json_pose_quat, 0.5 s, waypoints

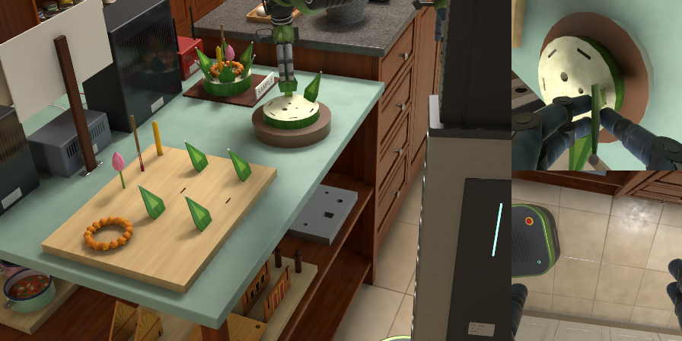R 563 71 188, 0 0 -100, 100 0 0, 126, tips 0 -75 146, 12 74 147, -12 74 147. L 514 479 116, -51 -13 -85, 84 11 -53, 3, tips 0 10 145, 12 -11 146, -12 -9 147. Base. Camera -1114 174 896, 81 21 -55, 20 -98 -7
{"right": {"position": [0.563, 0.071, 0.188], "rotation": [0.000, -0.707, -0.707, 0.002], "gripper": 0.126, "thumb": [0.000, -0.075, 0.146], "index": [0.012, 0.074, 0.147], "middle": [-0.012, 0.074, 0.147]}, "left": {"position": [0.514, 0.479, 0.116], "rotation": [0.157, -0.628, -0.729, 0.225], "gripper": 0.003, "thumb": [0.000, 0.010, 0.145], "index": [0.012, -0.011, 0.146], "middle": [-0.012, -0.009, 0.147]}, "base": [0.000, 0.000, 0.000]}

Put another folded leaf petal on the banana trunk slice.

{"right": {"rotation": [0.000, -0.707, -0.707, 0.001]}, "left": {"position": [0.515, 0.480, 0.101], "rotation": [0.157, -0.627, -0.729, 0.226], "gripper": 0.000, "thumb": [0.000, -0.002, 0.140], "index": [0.012, 0.000, 0.142], "middle": [-0.012, 0.002, 0.142]}}
